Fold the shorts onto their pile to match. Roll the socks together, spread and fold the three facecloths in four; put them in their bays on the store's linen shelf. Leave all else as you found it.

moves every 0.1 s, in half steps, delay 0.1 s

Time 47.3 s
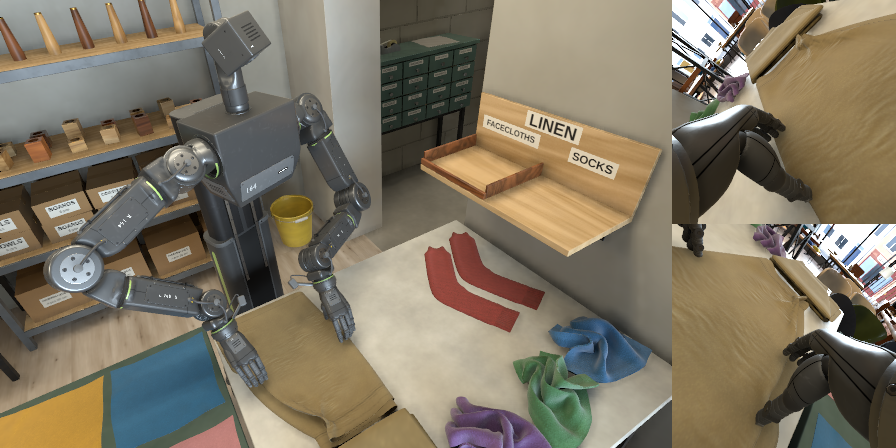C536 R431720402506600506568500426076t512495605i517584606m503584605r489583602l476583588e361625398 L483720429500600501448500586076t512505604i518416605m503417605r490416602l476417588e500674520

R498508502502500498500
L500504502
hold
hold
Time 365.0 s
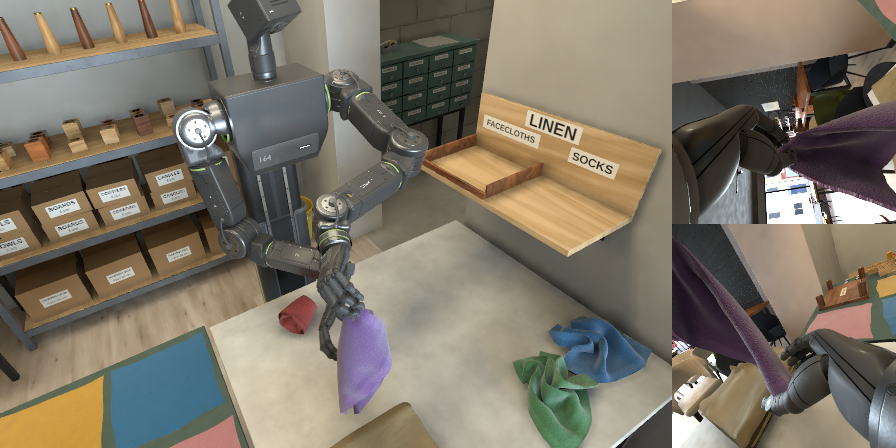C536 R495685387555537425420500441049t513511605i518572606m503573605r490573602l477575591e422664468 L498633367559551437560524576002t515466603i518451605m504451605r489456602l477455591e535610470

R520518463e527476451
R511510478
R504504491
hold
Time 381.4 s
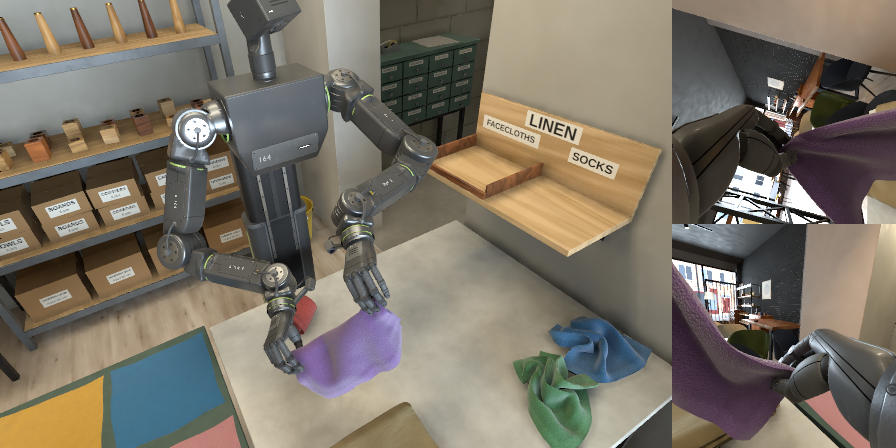C536 R467676371548566441460457419003t514531604i518547605m503548605r490542602l476544592e386655448 L507637372538574444531547583003t514466603i518451605m504450605r489456602l477455591e542619478

R468464487497476532500 L509516514501490525500
R468464487497478532500 L509518514499490524500
R470462487497478532500 L507518514498492526500
R472460488497478532500 L505518513498492526500
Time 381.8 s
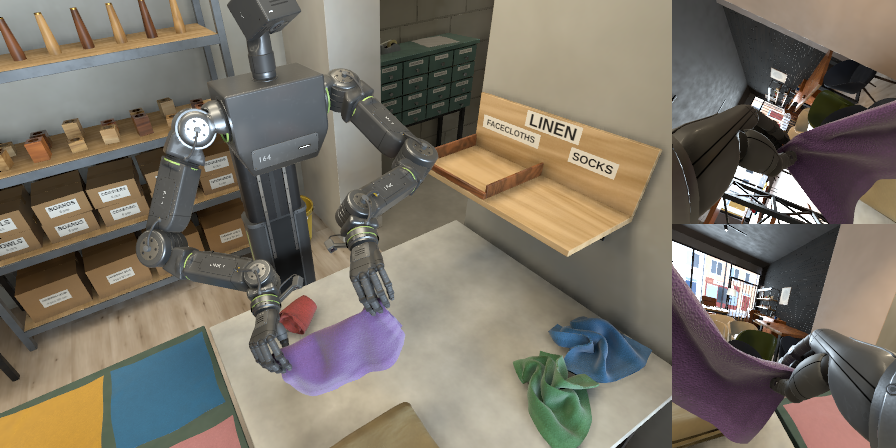C536 R462671369542573446479450416003t514531604i518547605m503547605r490542602l476544592e377648442 L508640374530578446520550584003t514466603i518451605m504450605r489456602l477455591e542623481

R474460488499476533500 L505518513498492526500
R474460486499476533500 L503520513499492524500
R476460489499476534500 L503522513499492524500
R476458489497478534500 L501522513499492524500
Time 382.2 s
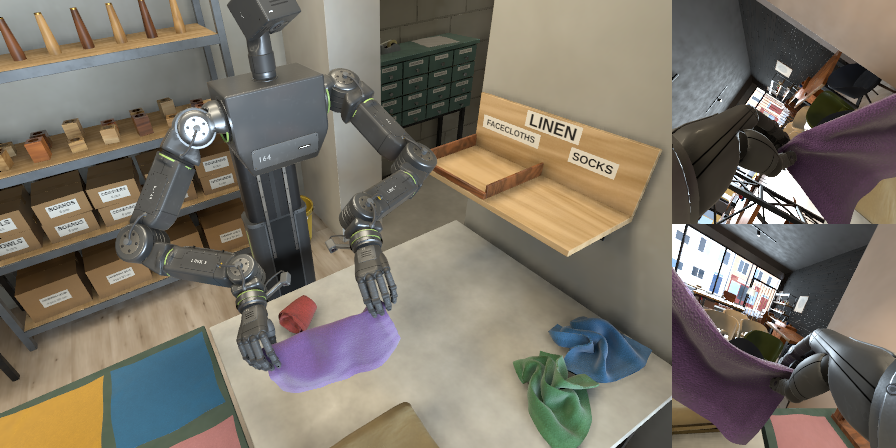C536 R458666367536579450497447415003t514531604i518547605m503547605r490542602l476544592e372642438 L508643376522581446511553584003t514465603i518451605m504450605r489456602l477455591e542626483

R478458489497478534500 L501522513501492525500
R480456487497478532500m501498499 L499522512501492525500
R484456490499476531500e476440470 L497524512499492524500
R486462491498480526500e481448475 L497520512500492520500
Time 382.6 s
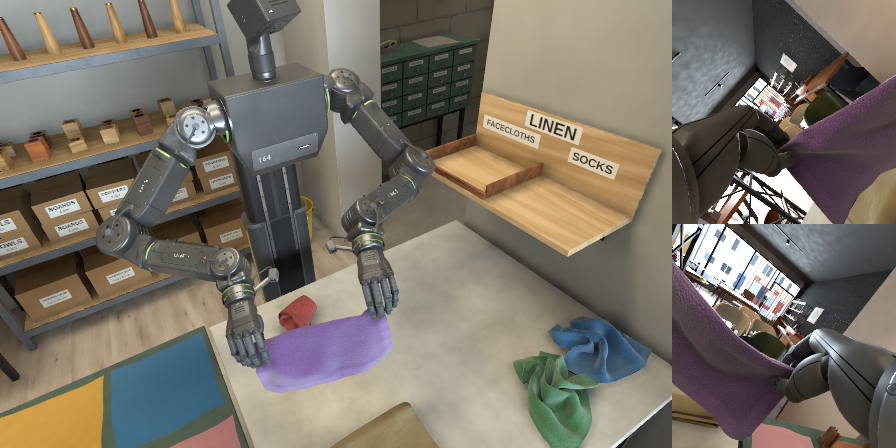C536 R453659364525584453520447417003t515531604i518547605m503547605r490542602l476544592e366631432 L508647377512584447498553585003t514466603i518451605m504450605r489456602l477455591e541632485

R489470494499484522500m500498499e486458481 L496516509499494516500
R494482499 L498510508500496510500
L499504504
hold
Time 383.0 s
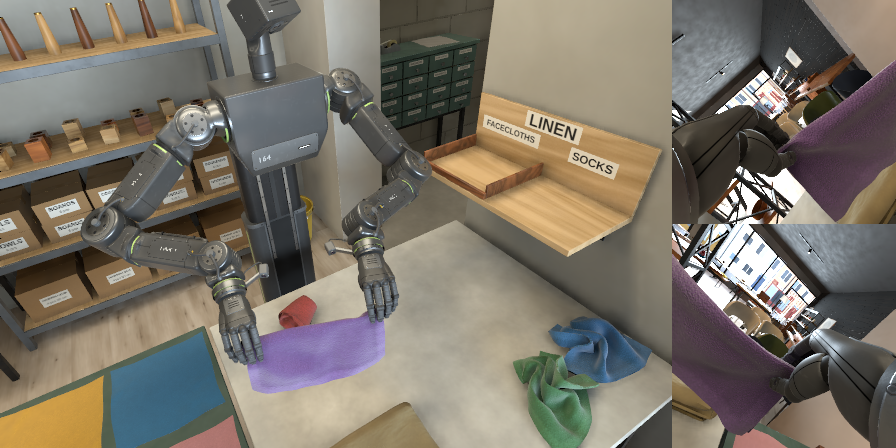C536 R451655363520587454532450420003t515531604i518547605m504547605r490542602l476544592e364626430 L507650378507585447491553584003t514466603i518451605m504450605r489456602l477455591e540634487

R502496502
hold
hold
hold
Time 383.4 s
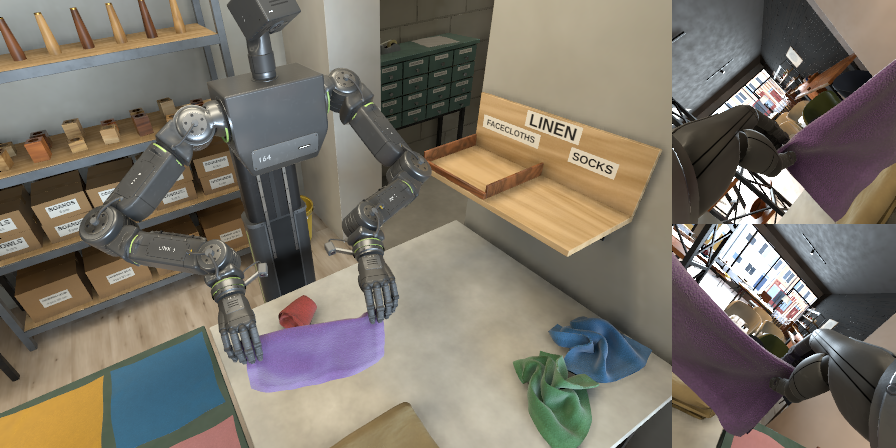C536 R451655363519587454533450420003t515531604i518547605m504547605r490542602l476544592e364625430 L507650378506585447490553584003t514466603i518451605m504450605r489456602l477455591e540634487

hold
hold
R501498504
hold
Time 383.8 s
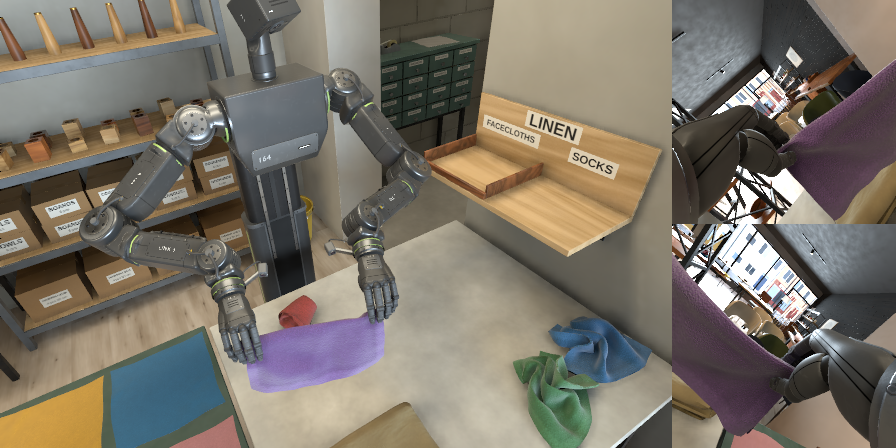C536 R451654363519587454533450420003t515531604i518547605m504547605r490542602l476544592e364625430 L507650378506585447491553584003t514466603i518451605m504450605r489456602l477455591e540634487

hold
hold
hold
R502498502
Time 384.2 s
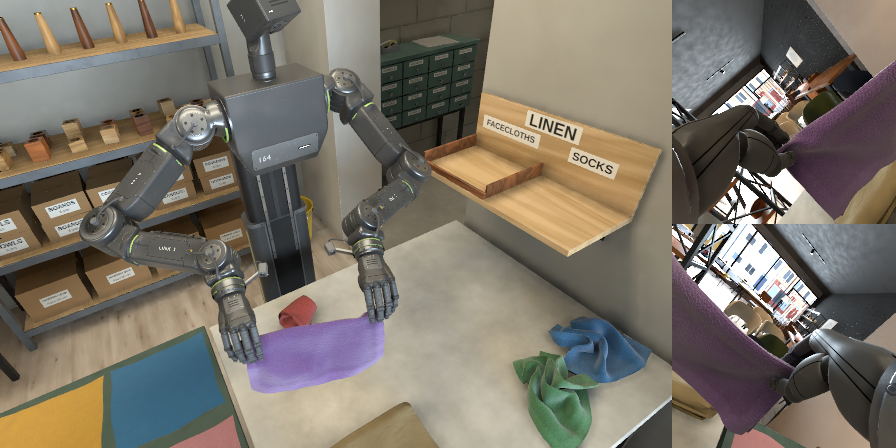C536 R451655363519587454533450420003t515531604i518547605m504547605r490542602l476544592e364625430 L507650378506585447491553584003t514466603i518451605m504450605r489456602l477455591e540634487

hold
hold
hold
hold
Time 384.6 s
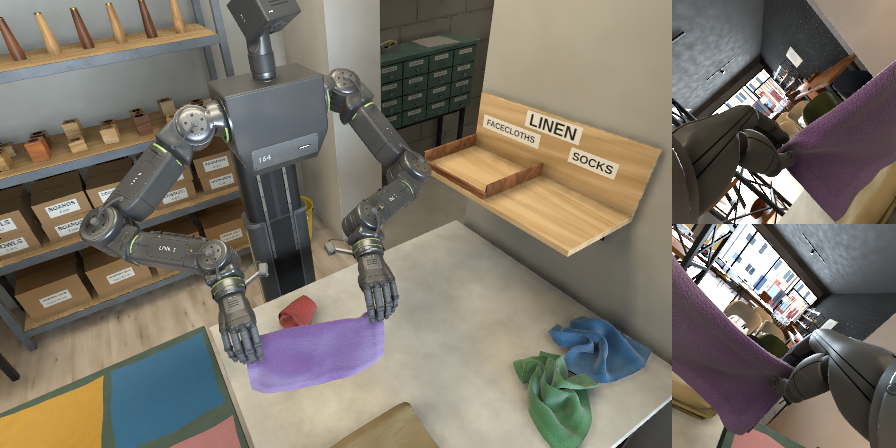C536 R452655363519587454533450420003t515531604i518547605m504547605r490542602l476544592e364625430 L507650378506585447491553584003t514466603i518451605m504450605r489456602l477455591e540634487

hold
hold
hold
hold
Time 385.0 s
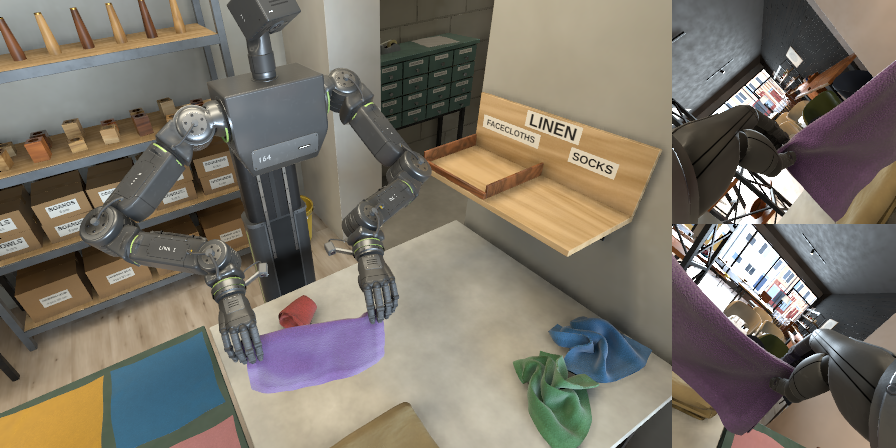C536 R452655363519587454533450420003t515531604i518547605m504547605r490542602l476544592e364626430 L507650378506585447491553584003t514466603i518451605m504450605r489456602l477455591e540634487

hold
hold
hold
hold
hold
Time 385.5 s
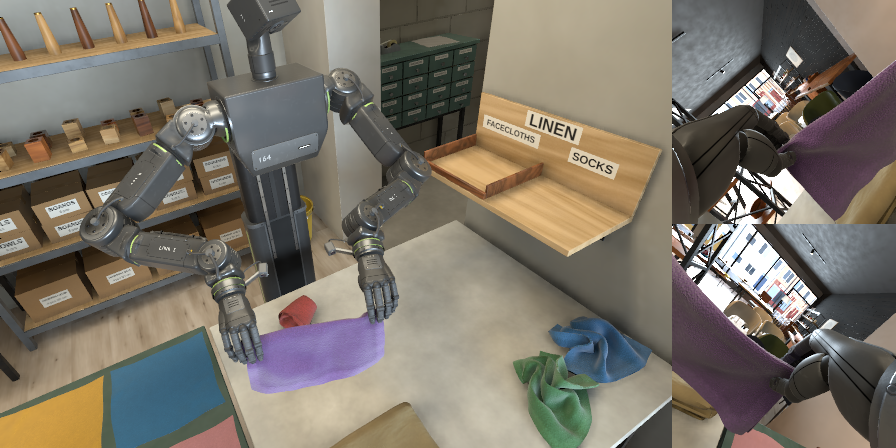C536 R452655363519587454533450420003t515531604i518547605m504547605r490542602l476544592e364625430 L507650378506585447491553584003t514466603i518451605m504450605r489456602l477455591e540634487

hold
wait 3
R501502504 L501502504
R501514504e502516498 L501514504e505510497
R501530504e502534498 L501530504e505526497
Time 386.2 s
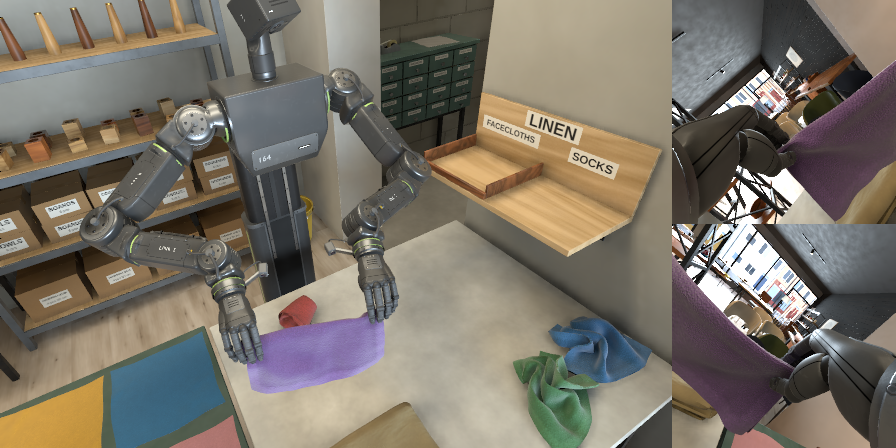C536 R452655363519587454533450420003t515531604i518547605m504547605r490542602l476544592e364626430 L507651378506585447491553584003t514466603i518451605m504450605r489456602l477455591e540634487

R502548502e502550498 L502548502e503544497
R500562502e504560501 L502562502e498556500
R500564502e504562501 L502564502e496560501
R500560502e504560501 L501562504e498558502
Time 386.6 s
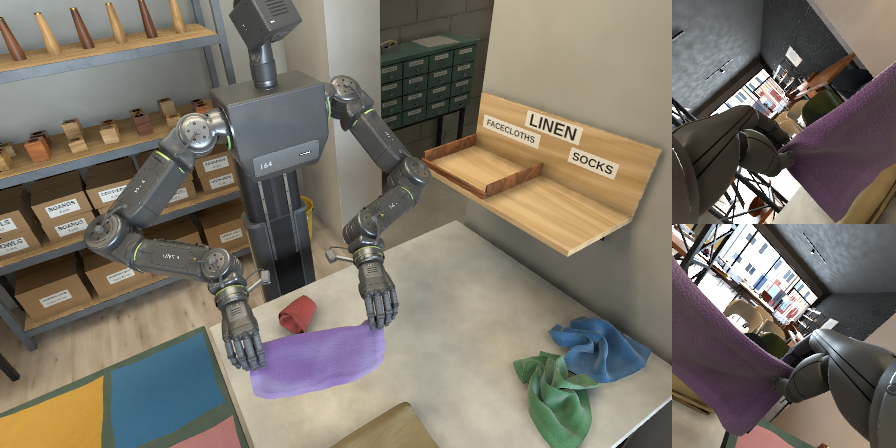C536 R452661363519587454533450420003t515531604i518547605m504547605r490542602l476544592e365632430 L507657378506585447491553584003t514466603i518451605m504450605r489456602l477455591e541640487

R501556504e504558499 L501556504e498556500
R501554504e502556498 L501554504e498554498
R501554504e502556498 L502552502e498554498
R500550502e502556498 L500550502e498554498
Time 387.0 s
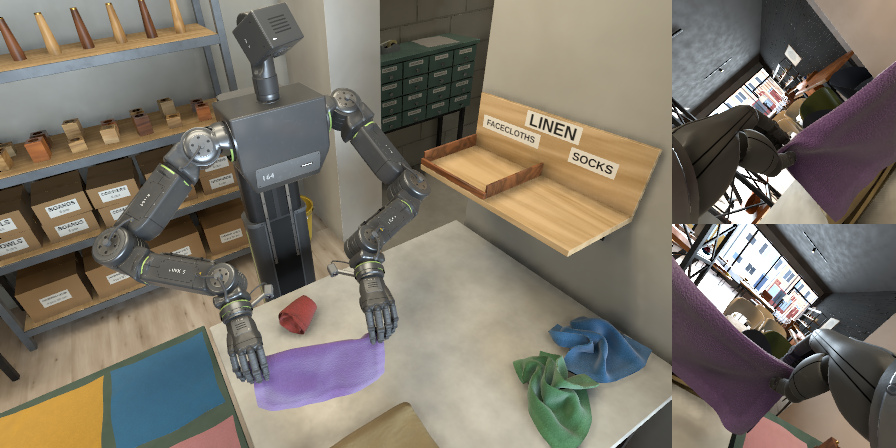C536 R452671363519587454533450420003t515531604i518547605m504547605r490542602l476544592e365641430 L507667378506585447491553584003t514466603i518451605m504450605r489456602l477455591e540649487

R500552502e502558498 L500554502e498556498
R500554502e502558498 L500554502e500556498
R502554502e502558498 L502554502e500556498
R502548502e501554496 L502546502e502552498
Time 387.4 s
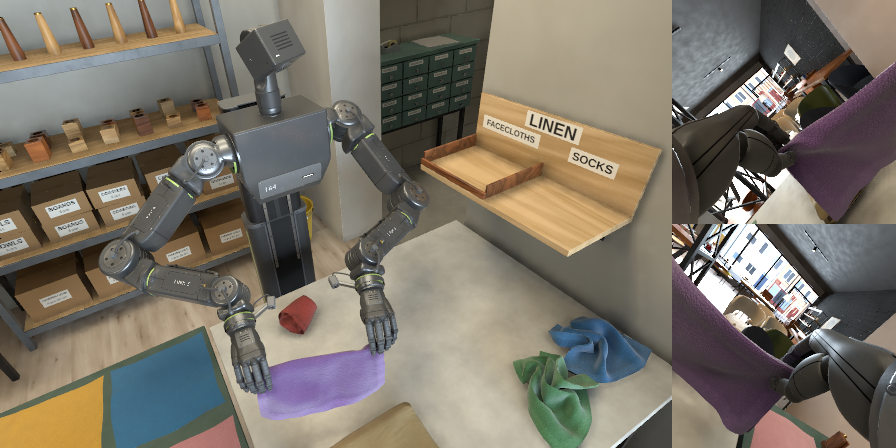C536 R452681363519587454533450420003t515531604i518547605m504547605r490542602l476544592e365652430 L507677378506585447491553584003t514466603i518451605m504450605r489456602l477455591e540660487

R502534502e501544496 L501534504e503542497
hold
hold
hold
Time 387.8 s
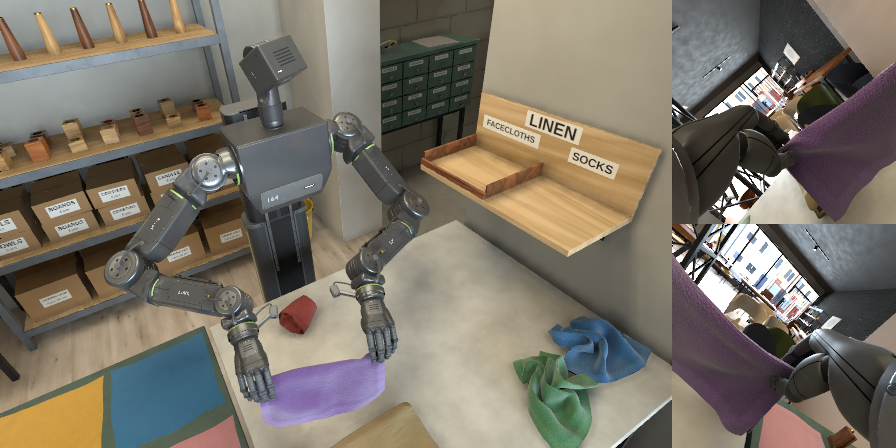C536 R452687363519587454533450420003t515531604i518547605m504547605r490542602l476544592e364658430 L507683378506585447490553584003t514466603i518451605m504450605r489456602l477455591e541666486

hold
hold
hold
hold
R499512504494500499500 L502512500496500501500
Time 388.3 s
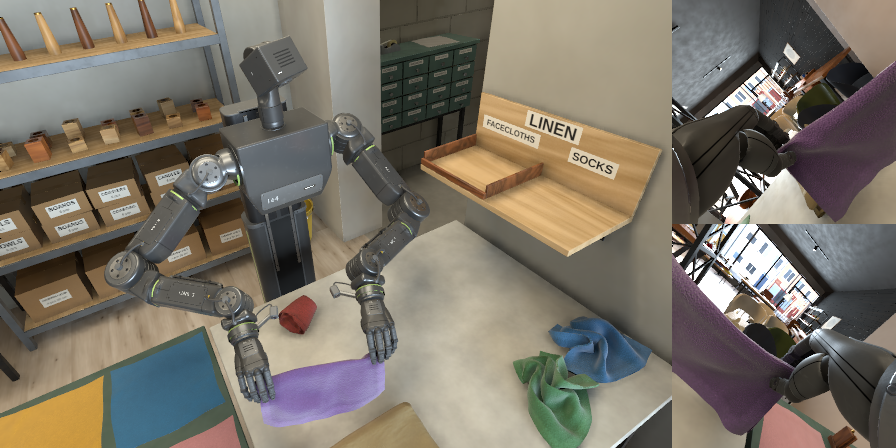C536 R452687363519587454533450420003t515531604i518547605m504547605r490542602l476544592e365658430 L507683378506585447491553584003t514466603i518451605m504450605r489456602l477455591e541666487

R499526504488500497500 L502526498492500500500
R499542504481500494500 L502542498486500499500
R499552506477500493500 L502552500482500498500
R498556510 L501554506
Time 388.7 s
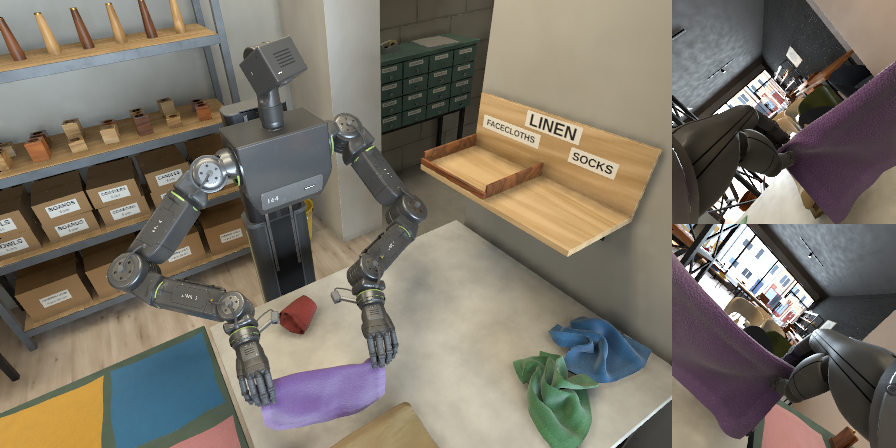C536 R452692363522582447531443424003t515531603i518547605m504547605r490542602l476544592e365662433 L507688378506582442491558581003t514465603i518451605m504450605r489456602l477455591e539670489

R499554514 L499554512
R498550520498500500500 L497552522
R496548528504500501500 L496552530
R494544538506500501500 L495550540502500500500
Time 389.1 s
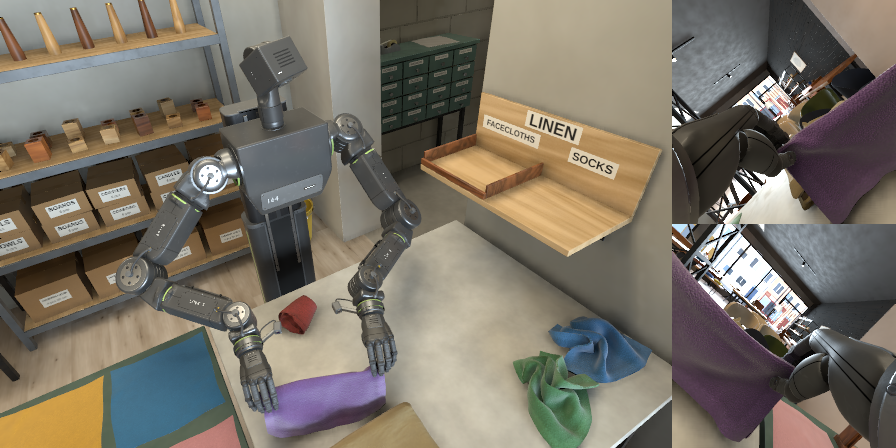C536 R451701365523580445531440426003t515531603i518547605m504547605r490542602l476544592e365667437 L507697380507580440491561579003t514465603i518451605m504450605r489456602l477455591e536676493

R493542543505500503500 L492546545e502524535
R494540548505500503500 L491544551502500500500
R493540550507500504500e491506514 L490544553502500500500
R493536550507500504500e491504512 L493544552504500501500
